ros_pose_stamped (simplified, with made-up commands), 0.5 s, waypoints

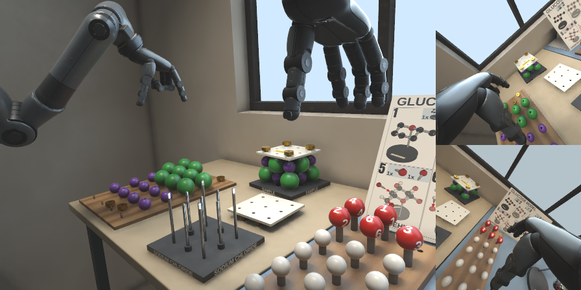R 502 -340 293, 0 0 -100, 100 0 0, 96, tips 17 -13 122, 29 106 123, 6 107 125, -18 107 121. L 541 172 293, 0 0 -100, -100 0 0, 71, tips 17 13 122, 29 -105 124, 6 -43 77, -13 -39 69. Base. Camera 174 -570 329, 57 80 -20, 80 -59 -8
right_pose: {position: {x: 0.5018, y: -0.3405, z: 0.2925}, orientation: {x: -0.707, y: -0.707, z: 0.000, w: 0.000}}
right_gripper: {position: 0.0960}
right_thumb: {thumb_x: 0.0168, thumb_y: -0.0127, thumb_z: 0.1219}
right_index: {index_x: 0.0291, index_y: 0.1060, index_z: 0.1235}
right_middle: {middle_x: 0.0056, middle_y: 0.1070, middle_z: 0.1246}
right_ring: {ring_x: -0.0180, ring_y: 0.1068, ring_z: 0.1211}
left_pose: {position: {x: 0.5408, y: 0.1723, z: 0.2932}, orientation: {x: -0.707, y: 0.707, z: 0.000, w: 0.000}}
left_gripper: {position: 0.0706}
left_thumb: {thumb_x: 0.0168, thumb_y: 0.0130, thumb_z: 0.1218}
left_index: {index_x: 0.0290, index_y: -0.1049, index_z: 0.1235}
left_middle: {middle_x: 0.0056, middle_y: -0.0433, middle_z: 0.0766}
left_ring: {ring_x: -0.0129, ring_y: -0.0391, ring_z: 0.0695}
base: {forward: 0.0000, left: 0.0000, turn_left: 0.000}

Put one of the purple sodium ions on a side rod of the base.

right_pose: {position: {x: 0.5019, y: -0.3405, z: 0.2925}, orientation: {x: -0.707, y: -0.707, z: 0.000, w: 0.000}}
left_pose: {position: {x: 0.5366, y: 0.1762, z: 0.2480}, orientation: {x: -0.670, y: 0.743, z: 0.000, w: 0.000}}
left_gripper: {position: 0.0502}
left_thumb: {thumb_x: 0.0169, thumb_y: -0.0001, thumb_z: 0.1232}
left_index: {index_x: 0.0270, index_y: -0.0880, index_z: 0.1256}
left_middle: {middle_x: 0.0056, middle_y: -0.0439, middle_z: 0.0748}
left_ring: {ring_x: -0.0129, ring_y: -0.0393, ring_z: 0.0672}
base: {forward: 0.0001, left: 0.0000, turn_left: 0.001}
